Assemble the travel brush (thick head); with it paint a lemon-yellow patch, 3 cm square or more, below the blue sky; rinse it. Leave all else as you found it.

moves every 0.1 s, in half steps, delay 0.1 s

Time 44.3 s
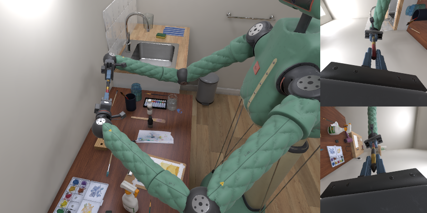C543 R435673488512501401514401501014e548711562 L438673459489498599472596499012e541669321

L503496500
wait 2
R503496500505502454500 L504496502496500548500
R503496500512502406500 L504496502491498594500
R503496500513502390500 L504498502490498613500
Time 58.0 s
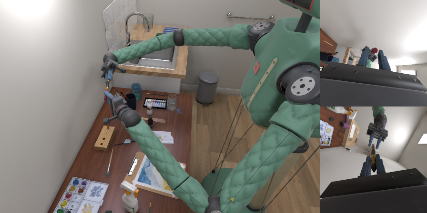C543 R435673488512502401558419506014e541658603 L437673458434499575500400499027e562709333

L500498497500482500473
L502498496500486500500
hold
L502496496
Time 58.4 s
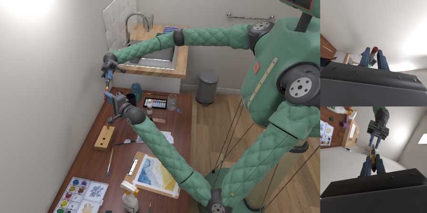C543 R435673488512501401558419506014e540658603 L437673458426499567500400499012e569724349

hold
hold
R503496498
hold
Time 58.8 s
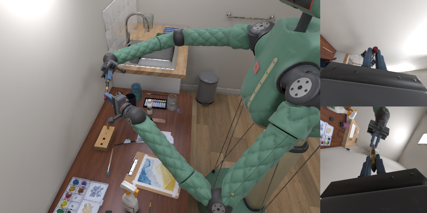C543 R435673487512501401558419506014e540658603 L437673458426499567500400499012e570724350

hold
hold
R503496498500500500520
hold
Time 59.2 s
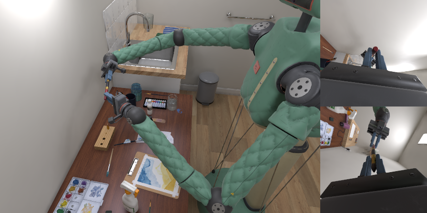C543 R435673488512501401558419506014e540658603 L437673458426499567500400499012e570724350

hold
hold
R503496500
R503496520
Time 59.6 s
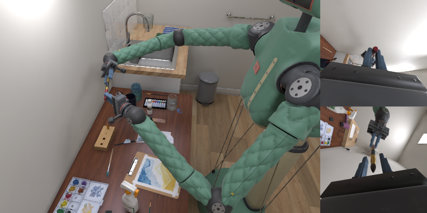C543 R435673488512501401558419506034e540658603 L437673458425499567500400499012e570725350

R503496548500500500509
R504498575
R504498589501500504529
R507498602508504524500
